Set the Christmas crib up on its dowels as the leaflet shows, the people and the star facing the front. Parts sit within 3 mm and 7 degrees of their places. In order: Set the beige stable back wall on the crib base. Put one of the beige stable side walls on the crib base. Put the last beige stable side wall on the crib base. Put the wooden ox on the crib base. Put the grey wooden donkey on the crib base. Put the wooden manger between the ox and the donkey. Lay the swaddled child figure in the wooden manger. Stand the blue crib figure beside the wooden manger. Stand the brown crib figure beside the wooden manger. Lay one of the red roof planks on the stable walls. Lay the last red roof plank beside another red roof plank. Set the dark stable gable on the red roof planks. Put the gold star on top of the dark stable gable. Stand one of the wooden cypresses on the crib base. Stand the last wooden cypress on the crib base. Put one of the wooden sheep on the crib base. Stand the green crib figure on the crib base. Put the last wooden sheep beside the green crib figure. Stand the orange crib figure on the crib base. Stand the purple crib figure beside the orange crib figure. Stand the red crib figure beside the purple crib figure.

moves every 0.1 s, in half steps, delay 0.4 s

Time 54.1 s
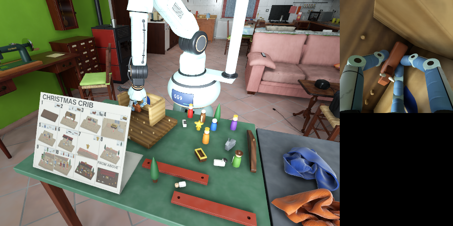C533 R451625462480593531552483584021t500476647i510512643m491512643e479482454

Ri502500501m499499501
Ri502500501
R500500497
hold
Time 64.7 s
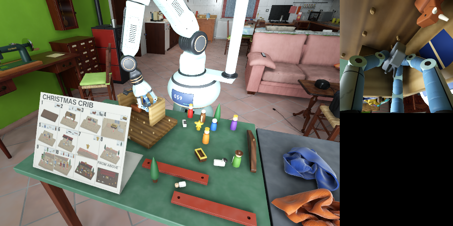C533 R473619447533594503555479581014t500478647i507509644m493509644e478478461

R500500500499500502500
R503502503495502506500
R506502505492502509500
R503504505
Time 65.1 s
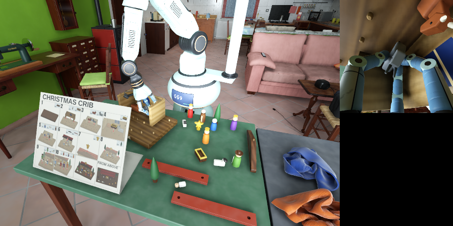C533 R473622447533594502555479581014t500478647i507509644m493509644e476481459

R502508501
R498510499
R498510499
R500510500
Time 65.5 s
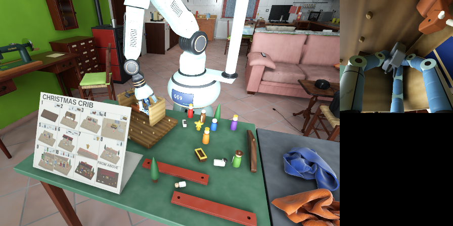C533 R474623448528596499557484581014t500478647i507509644m493509644e477480460

R500508500
R500504500
R500502500
hold
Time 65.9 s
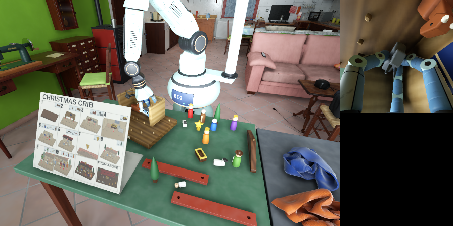C533 R474625448529596499557484581014t500478647i507509644m493509643e476481459

hold
Rt500510496i496494497m504494497
Rt500503499i499498499m501498499
R498502499t500499500i501501500m499501500
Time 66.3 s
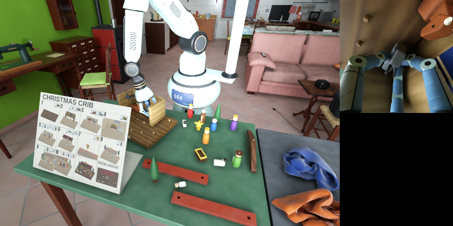C533 R474626448529596499557484581014t500478647i507509644m493509643e475482459

R498502496t500497500i503502500m497502500
Rt500495499i505502500m495502500
Rt500493499i514504502m486504502
R497500497t500497500i517505503m484505503
Ri517504503m484503503
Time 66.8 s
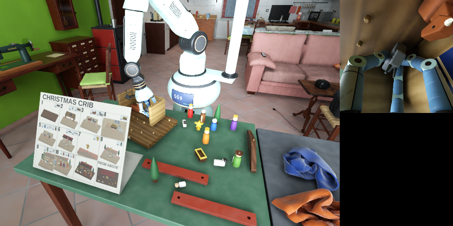C533 R474626447529596499557484581017t500477647i507510644m492510644e475482459

Rt500502500i513502501m494500501
Ri508500501m500499501
Ri498499500m502499500
Ri494498500
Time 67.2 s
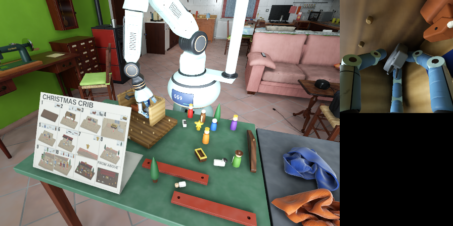C533 R473626447528596499557484581038t500471647i521515646m479515646e475482459

R500496500t500493500i500502500m494503500
R500478500t500490500i505504500m491505500
R500452500t500492500i507505500m493504500
R501426498497494500500i504502500
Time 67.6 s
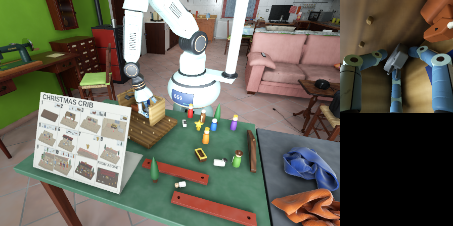C533 R473626447529596499557484581043t500472647i529515647m476514647e475482459

R501404496496486502500i501501500
R502388488492470504500
R502378476489454504500
R505384455486442504500
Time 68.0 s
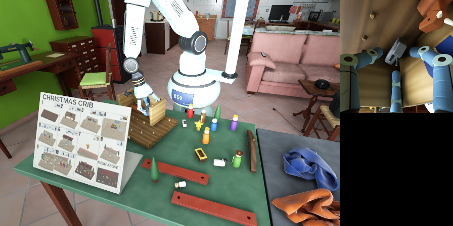C533 R473619447528596499556485581057t500464647i532518647m469518647e478478461

R510400433486436504500
R516426410483432505500
R524454394483428505500
R538484382483420505500
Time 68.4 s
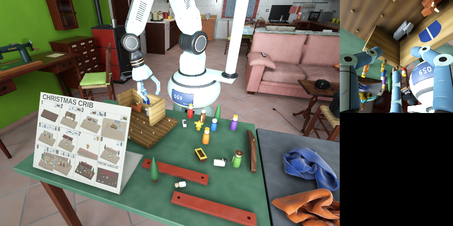C533 R474594443525597499534492594058t500463647i532519647m468519647e495464471

R551510382482416506500
R567532387482410506500
R579548402485410506500
R590560413485410506500
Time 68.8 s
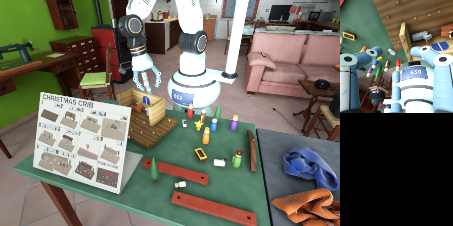C533 R478580423521598500483503598058t500463647i532519647m468519647e506459472

R594568427486414504500
R597574437488416503500
R597576442489420504500
R598580448491426505500
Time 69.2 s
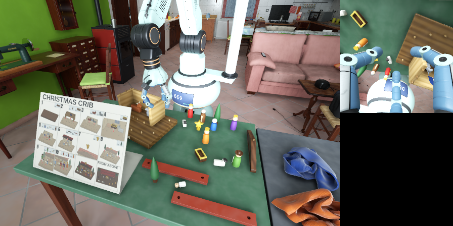C533 R493587401515599502425510566058t500463647i532519647m468519647e508465459

R596584457492432504500
R584586465494444501500
R567584474496458502500
R540572486497474500500
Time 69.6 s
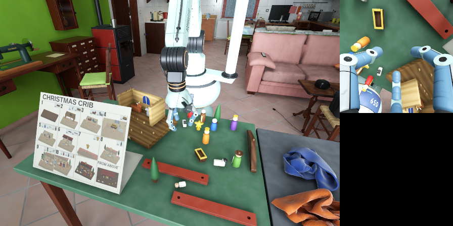C533 R513603387510599502401509510058t500463647i532519647m468519647e515473443

R519558495497484500500
R506534499
R502512501498498499500
hold
